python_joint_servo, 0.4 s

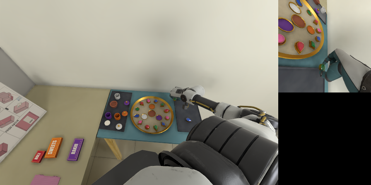R joints -23 58 85 63 -24 -36, 339 -583 826, 12 -31 -94, 93 38 -1, 11, tips 15 28 124, 16 64 125, 6 44 64, -10 41 57, -21 40 52. Torso joints 449. Base. Head -36 50. Camera 52 -52 1547, 52 -37 -77, -58 -81 0
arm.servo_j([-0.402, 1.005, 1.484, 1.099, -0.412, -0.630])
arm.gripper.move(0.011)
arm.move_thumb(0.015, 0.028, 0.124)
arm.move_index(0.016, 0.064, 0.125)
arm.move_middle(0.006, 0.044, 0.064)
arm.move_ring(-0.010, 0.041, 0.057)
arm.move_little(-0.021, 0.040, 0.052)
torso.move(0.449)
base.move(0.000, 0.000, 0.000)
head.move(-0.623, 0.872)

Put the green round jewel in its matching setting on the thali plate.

arm.servo_j([-0.334, 0.796, 1.597, 0.452, -0.582, -0.050])
arm.gripper.move(0.000)
arm.move_thumb(0.016, 0.040, 0.121)
arm.move_index(0.018, 0.052, 0.122)
arm.move_middle(0.006, 0.045, 0.063)
arm.move_ring(-0.011, 0.043, 0.056)
arm.move_little(-0.021, 0.041, 0.051)
